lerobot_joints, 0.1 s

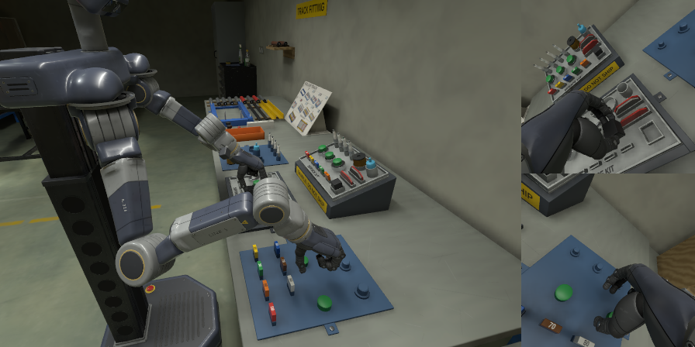R joints 68 39 -44 89 40 -81 -15, 503 -434 63, 0 1 -100, 100 0 0, 48, tips 15 15 124, 24 78 125, 6 79 126, -10 40 66, -22 39 60. L joints -10 52 -66 95 12 -107 76, 417 -101 91, 0 0 -100, -100 -1 0, 23, tips 15 -28 124, 24 -66 125, 6 -66 125, -10 -42 56, -22 -42 51. Torso joints 600. Base. Camera 286 -843 544, 19 86 -47, 98 -22 -1
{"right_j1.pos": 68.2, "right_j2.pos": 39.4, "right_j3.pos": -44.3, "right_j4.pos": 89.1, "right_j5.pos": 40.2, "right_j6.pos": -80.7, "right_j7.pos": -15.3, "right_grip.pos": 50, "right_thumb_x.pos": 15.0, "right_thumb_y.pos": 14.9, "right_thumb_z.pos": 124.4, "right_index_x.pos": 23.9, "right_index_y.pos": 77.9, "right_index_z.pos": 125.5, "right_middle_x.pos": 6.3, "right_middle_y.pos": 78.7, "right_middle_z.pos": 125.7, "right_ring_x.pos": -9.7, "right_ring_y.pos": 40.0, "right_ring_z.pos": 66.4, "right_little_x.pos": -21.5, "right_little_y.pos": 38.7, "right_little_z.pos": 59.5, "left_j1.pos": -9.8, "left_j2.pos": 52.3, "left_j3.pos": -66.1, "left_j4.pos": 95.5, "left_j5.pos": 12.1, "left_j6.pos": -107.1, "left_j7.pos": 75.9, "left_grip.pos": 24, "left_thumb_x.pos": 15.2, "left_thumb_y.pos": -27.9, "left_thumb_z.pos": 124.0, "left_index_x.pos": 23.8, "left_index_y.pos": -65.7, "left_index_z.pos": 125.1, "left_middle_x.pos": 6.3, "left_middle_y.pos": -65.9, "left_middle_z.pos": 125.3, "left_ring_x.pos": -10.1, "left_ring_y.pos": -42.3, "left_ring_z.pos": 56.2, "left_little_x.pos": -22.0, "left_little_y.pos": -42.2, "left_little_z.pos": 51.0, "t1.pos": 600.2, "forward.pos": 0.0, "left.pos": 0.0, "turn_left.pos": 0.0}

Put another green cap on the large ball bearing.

{"right_j1.pos": 69.3, "right_j2.pos": 42.1, "right_j3.pos": -42.3, "right_j4.pos": 81.6, "right_j5.pos": 43.4, "right_j6.pos": -77.9, "right_j7.pos": -21.8, "right_grip.pos": 51, "right_thumb_x.pos": 14.9, "right_thumb_y.pos": 14.9, "right_thumb_z.pos": 124.4, "right_index_x.pos": 23.9, "right_index_y.pos": 78.1, "right_index_z.pos": 125.5, "right_middle_x.pos": 6.3, "right_middle_y.pos": 78.8, "right_middle_z.pos": 125.7, "right_ring_x.pos": -9.7, "right_ring_y.pos": 40.0, "right_ring_z.pos": 66.4, "right_little_x.pos": -21.2, "right_little_y.pos": 38.8, "right_little_z.pos": 59.0, "left_j1.pos": -16.8, "left_j2.pos": 54.1, "left_j3.pos": -65.8, "left_j4.pos": 89.5, "left_j5.pos": 12.5, "left_j6.pos": -105.9, "left_j7.pos": 80.0, "left_grip.pos": 8, "left_thumb_x.pos": 16.1, "left_thumb_y.pos": -44.1, "left_thumb_z.pos": 119.4, "left_index_x.pos": 22.6, "left_index_y.pos": -56.9, "left_index_z.pos": 122.5, "left_middle_x.pos": 5.6, "left_middle_y.pos": -57.0, "left_middle_z.pos": 122.3, "left_ring_x.pos": -10.6, "left_ring_y.pos": -41.8, "left_ring_z.pos": 56.8, "left_little_x.pos": -21.6, "left_little_y.pos": -42.2, "left_little_z.pos": 50.9, "t1.pos": 599.8, "forward.pos": 0.0, "left.pos": 0.0, "turn_left.pos": 0.0}
